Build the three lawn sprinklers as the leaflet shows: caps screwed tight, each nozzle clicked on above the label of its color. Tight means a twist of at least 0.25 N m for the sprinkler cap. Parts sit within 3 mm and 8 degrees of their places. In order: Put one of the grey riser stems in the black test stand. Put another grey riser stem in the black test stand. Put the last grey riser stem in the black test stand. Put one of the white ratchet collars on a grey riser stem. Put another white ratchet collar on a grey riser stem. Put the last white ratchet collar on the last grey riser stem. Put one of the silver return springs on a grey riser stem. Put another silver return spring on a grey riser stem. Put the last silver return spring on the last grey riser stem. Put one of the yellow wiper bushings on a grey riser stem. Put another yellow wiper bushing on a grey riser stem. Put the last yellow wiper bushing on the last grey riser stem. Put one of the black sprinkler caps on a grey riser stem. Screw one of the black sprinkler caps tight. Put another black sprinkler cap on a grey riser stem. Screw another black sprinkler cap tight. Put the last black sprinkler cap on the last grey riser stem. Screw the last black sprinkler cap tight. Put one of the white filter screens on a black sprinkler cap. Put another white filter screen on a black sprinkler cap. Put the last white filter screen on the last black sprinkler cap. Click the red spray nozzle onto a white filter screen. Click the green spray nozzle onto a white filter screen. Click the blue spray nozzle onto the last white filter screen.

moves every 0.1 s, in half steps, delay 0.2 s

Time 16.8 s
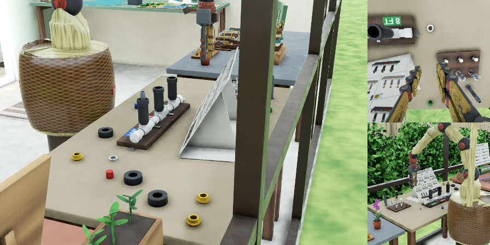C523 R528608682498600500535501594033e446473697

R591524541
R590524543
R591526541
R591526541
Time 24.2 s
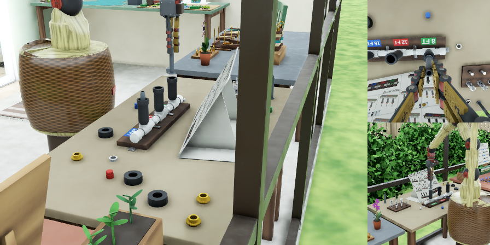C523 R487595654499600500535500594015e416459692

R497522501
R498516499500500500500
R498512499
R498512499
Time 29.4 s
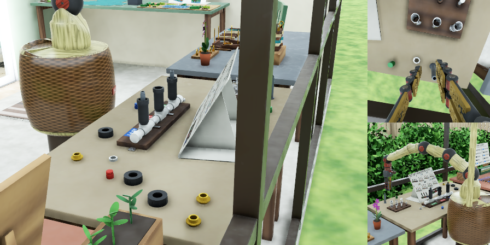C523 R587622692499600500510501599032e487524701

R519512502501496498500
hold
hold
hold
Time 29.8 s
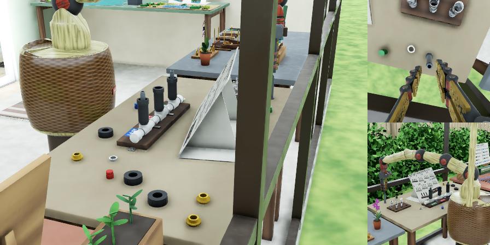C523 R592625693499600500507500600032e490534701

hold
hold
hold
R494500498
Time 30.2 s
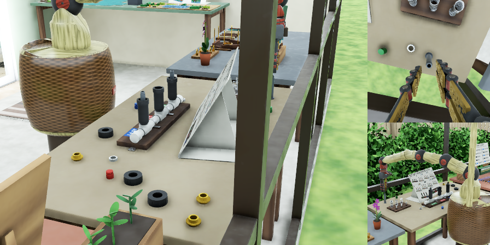C523 R592625693500600500507500600032e490533701

hold
hold
hold
R497512501
R497524501
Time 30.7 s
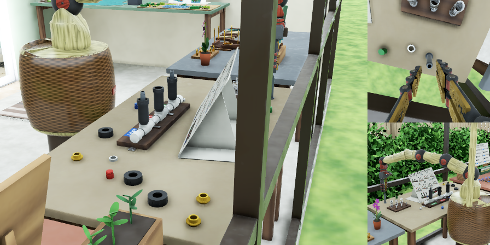C523 R592625693500600500507500600032e490533701

R497532501499500502500
R498530499
R496530498
R496526498
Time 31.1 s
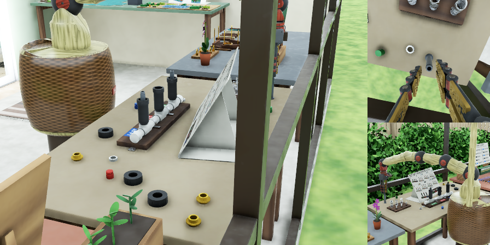C523 R592632693499600499507501600032e491538702

R496518498
R498512499
hold
hold
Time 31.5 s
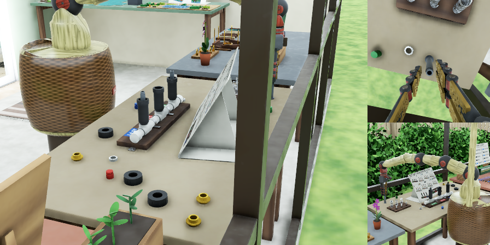C523 R592635693499600499507501600032e491540701

R496500500501500498478
hold
hold
hold
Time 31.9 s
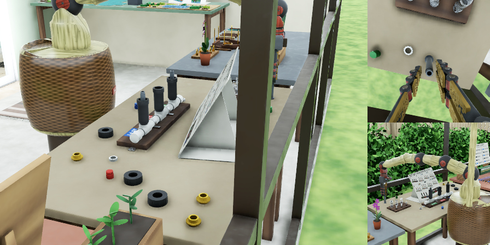C523 R592635693500600500507500600032e491539701

hold
hold
hold
hold
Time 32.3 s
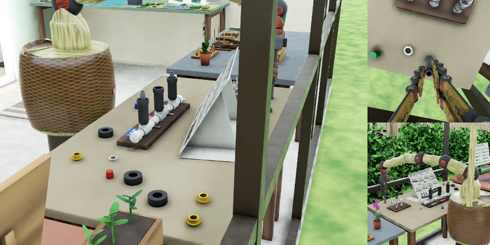C523 R592635693500600500507500600015e491539701

R498500499500500500495
R498500499500500500504
hold
hold
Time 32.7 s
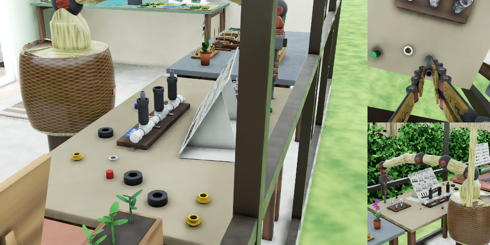C523 R592635693500600500507500600015e491540701

hold
hold
hold
R494486499
R490468498
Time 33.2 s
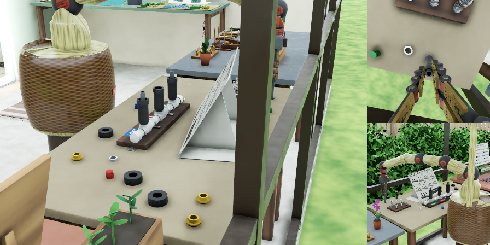C523 R592635693499600500507500600015e491540701

R476450494500502500500
R456446490
R437442484500504500500
R419444481
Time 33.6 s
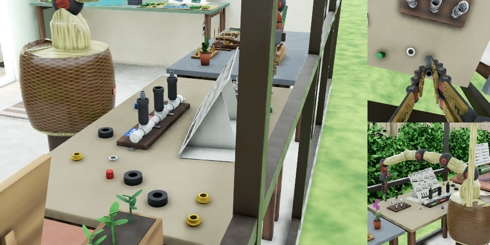C523 R586625692500600500508500600015e487526701

R407448478501506503500
R402454475501506503500
R401460473501506503500
R401462471501506503500
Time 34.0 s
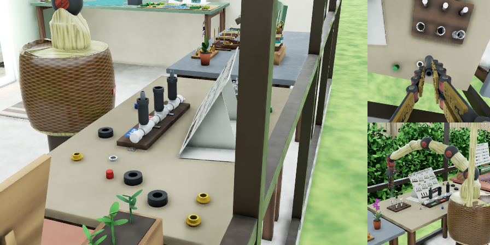C523 R569615688501600500512500599015e474501699

R401464466498506504500
R400466464498506504500
R402470460501506503500
R403472457501506503500
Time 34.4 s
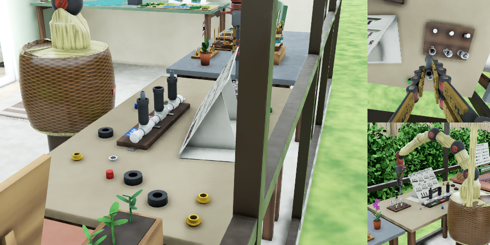C523 R548607681500600500516500599015e459484696

R405474453501508503500
R406474449499508502500
R408476445498506504500
R410478442498506504500
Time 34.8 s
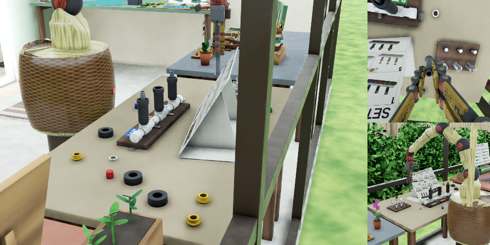C523 R528601671501600500522499598015e444473693

R412480436499506502500
R415480433499508502500
R417480430499508502500
R420484427499506502500
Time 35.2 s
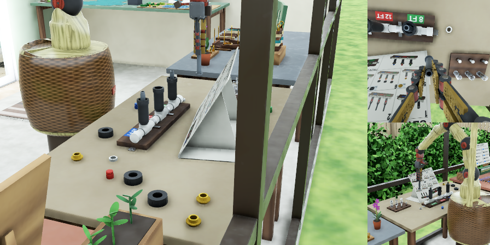C523 R506596656500600500527500596015e430466690

R421486425499506502500
R423488421498506504500
R423490419498506504500
R425494420499506502500
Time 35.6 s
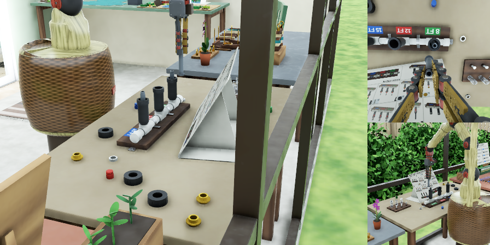C523 R492593642500600501531499595015e420462686

R437500429
R449504441497504501500
R465510459
R478512475499504502500
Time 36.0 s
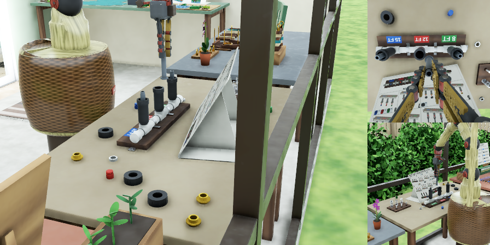C523 R478593628500600501534499594015e414461681

R489510489
R497504497
hold
hold
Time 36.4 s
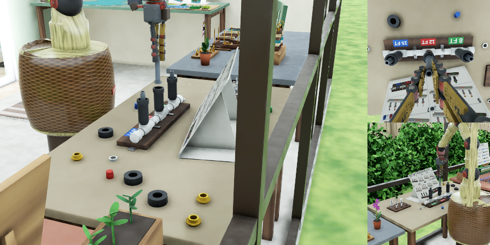C523 R475595624499600501536500593015e414462679

hold
hold
R499500502
R501500503
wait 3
R497510501
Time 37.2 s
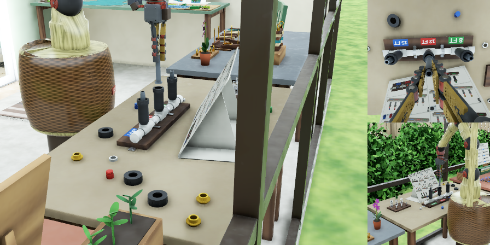C523 R476595624499600501536500593015e415462680

R497520501
R497522501
R497516501498500499500
R497512501
R497512501
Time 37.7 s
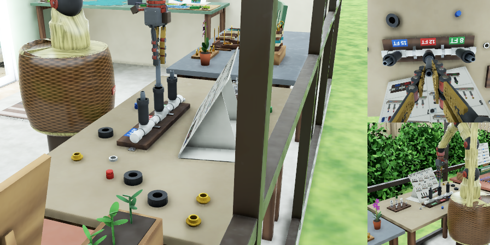C523 R476598624499600501536500593015e416463678

R497518501
R499524502
R499532502
R497538501
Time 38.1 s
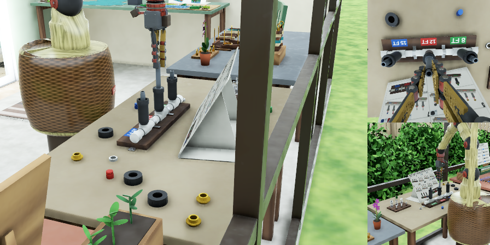C523 R476601624499600500536500593015e417465677

R497544501
R497544501
R497544503
R499538502
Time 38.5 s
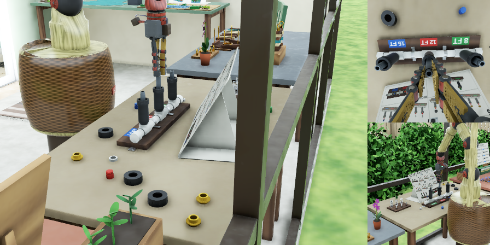C523 R476611624499600500536500593015e421468674

R499528502
R497520503
R497510503
hold
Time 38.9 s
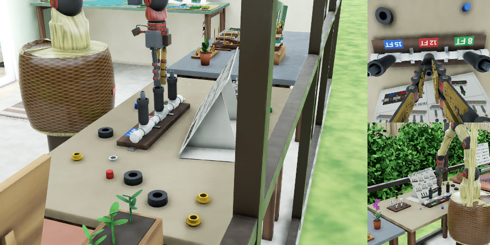C523 R476617624499600500536500593015e424471671

hold
R497504501500500500515
hold
hold
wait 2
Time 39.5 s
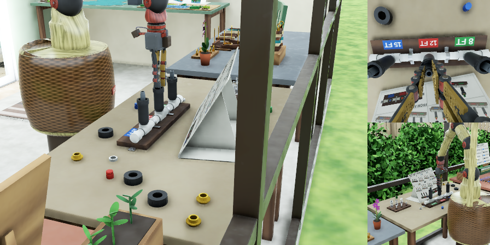C523 R475618624499600500536500593018e424471671

hold
R499498502
hold
R499492502
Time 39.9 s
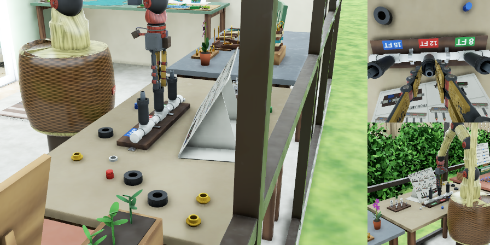C523 R475618624499600500536500593030e424471671

R497478501
R498460504
R502442512
R508440536500504500513
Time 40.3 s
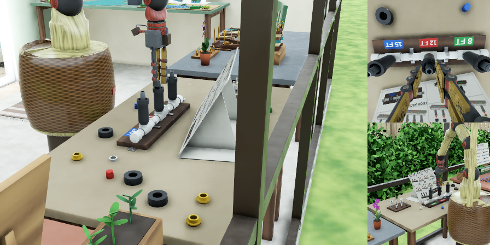C523 R476612625499600500536500593030e422469673

R515452572500512500500
R517474597502520501500
R517492607502524501500
R512510609502528501500
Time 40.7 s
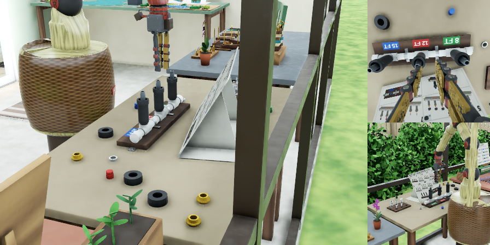C523 R479603638499600500544501590030e417463683

R510522609502532501500
R512532605503534499500
R515540602503536499500
R520550596503538499500
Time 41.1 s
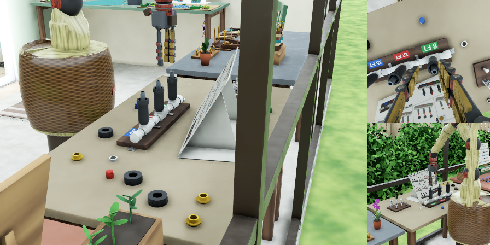C523 R482606660499600499563501578043e418462692

R530560589501540498500
R533570580501538498500
R537578570503538499500
R538586558503538497500e582548507
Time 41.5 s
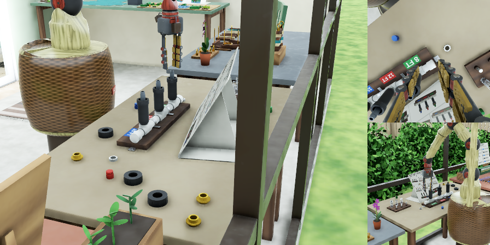C523 R488618679498600499582502557043e427467697

R536596544503536497500e585558504
R526592531501532498500e575558504
R514582519501530498500
R508564508502528496500
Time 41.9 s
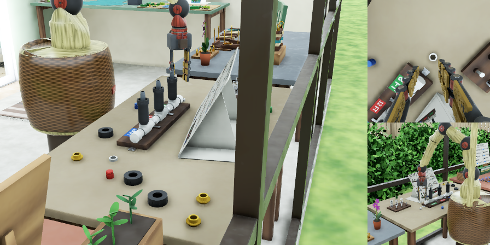C523 R495637689498600499594502533043e444478699

R501546503501524498500
R500528500501516498500
R500512500
R498504499501502498500
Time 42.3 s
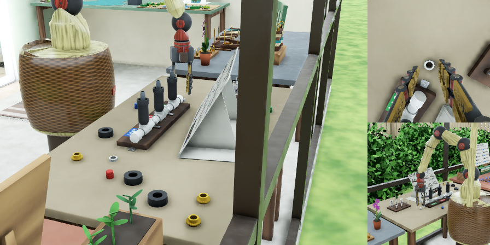C523 R497648691499600500599501516043e451485698

hold
hold
hold
R498510499
R498520499
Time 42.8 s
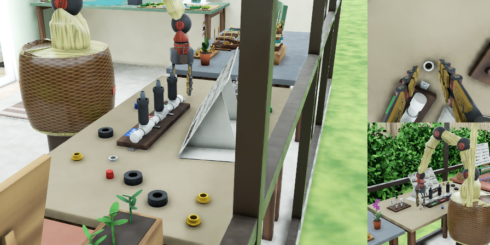C523 R497648691499600500599501516043e451485698

R498526499
R498526499
R498520499
R500514500
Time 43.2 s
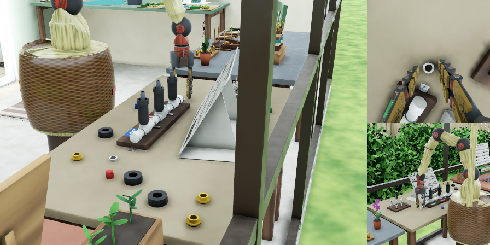C523 R497653691499600500599501516043e454489698

hold
hold
hold
R498502499500500500474
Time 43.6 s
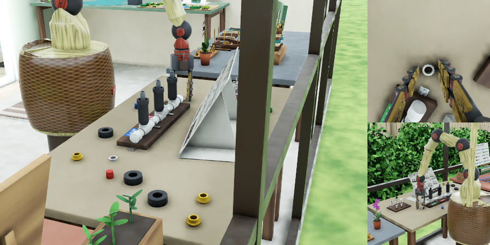C523 R497654691499600500599501516043e455490698

hold
hold
hold
hold
hold
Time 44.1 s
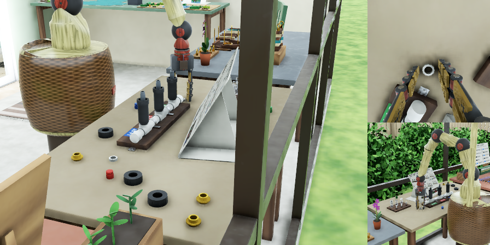C523 R497654691499600500599501516038e455490698

hold
hold
hold
hold
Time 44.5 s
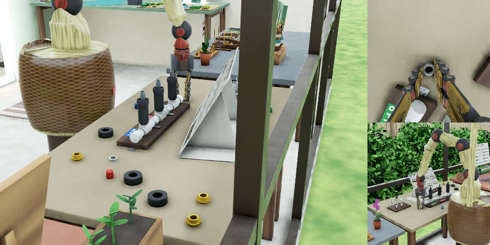C523 R497654691499600500599501516024e455490698

R497500501500500500490
hold
hold
hold
hold
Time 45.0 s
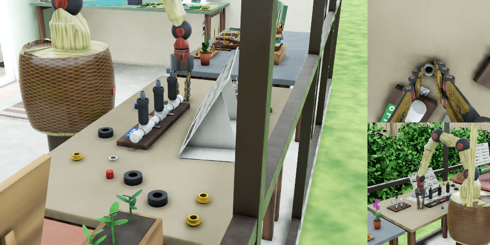C523 R497654691499600500599501516024e455490698

hold
hold
R498486499
R498468499500498500500
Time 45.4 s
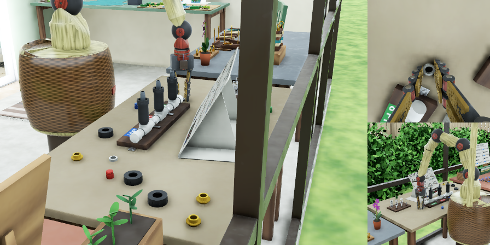C523 R497654691499600500599501516024e455490698

R497446497500488500500
R494432493500476500500
R486414487500468500500
R478402480500464500500
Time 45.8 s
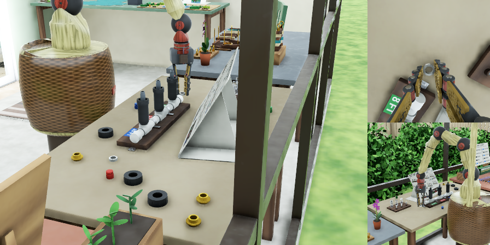C523 R496644690499600500597501525024e448482698

R470402468499458502500
R464408456499454502500
R463416445499452502500
R464424432499452502500
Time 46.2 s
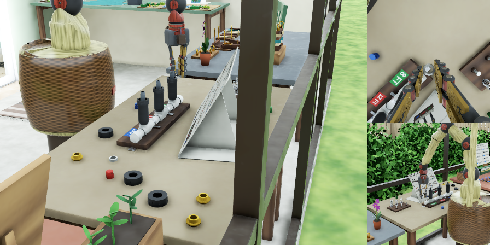C523 R490620682500600500583499556024e431469698

R472438418498452504500
R485452409498452504500
R498470412498456504500
R505486426499460502500
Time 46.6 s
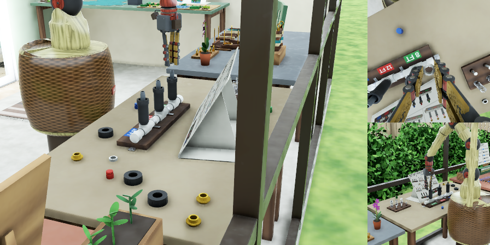C523 R486608667500600501561499579024e420462694

R507500449497464501500
R505508467497470501500
R502508486498484499500
R500504496
